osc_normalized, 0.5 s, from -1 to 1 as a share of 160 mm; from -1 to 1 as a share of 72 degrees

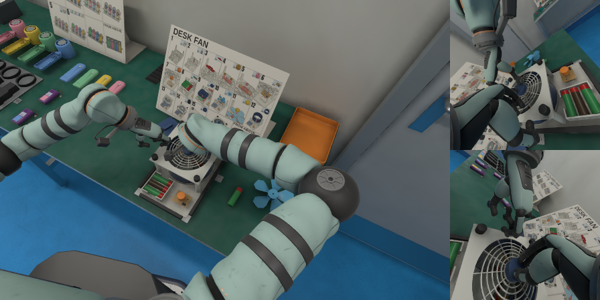R 521 -114 114, 0 0 -100, 85 53 0, 11, tips 13 27 104, 18 50 105, 3 51 105. L 499 -23 112, 1 0 -100, -28 96 -1, 16, tips 14 -19 90, 14 -59 91, 5 -36 62. Base. Camera 127 -276 738, 54 7 -84, 19 -98 4

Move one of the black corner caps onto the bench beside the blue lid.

[0.000, 0.000, 0.000, 0.000, 0.000, 0.000, 0.68, 0.000, 0.000, 0.000, 0.000, 0.000, 0.000, 0.000, -0.006, -0.004, -0.122, -0.015, 0.000, -0.002, -0.002, -0.062, 0.54, 0.001, 0.007, 0.003, 0.000, 0.000, 0.000, 0.000, 0.000, 0.000, 0.000, 0.000, 0.000]
